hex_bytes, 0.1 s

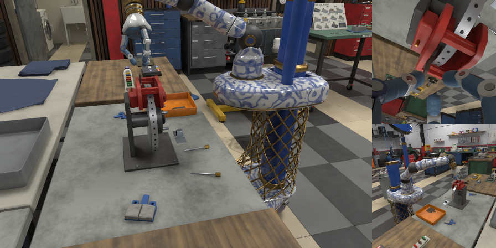R -146 216 869, 14 82 -55, 98 -4 18, 26, tips 0 -21 146, 18 10 146, -18 10 146. Base. Camera 1318, 0 46 89, 100 1 0

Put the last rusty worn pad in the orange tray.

7F97F084B80A7E77D4D0D800800800800800800800800800800800800
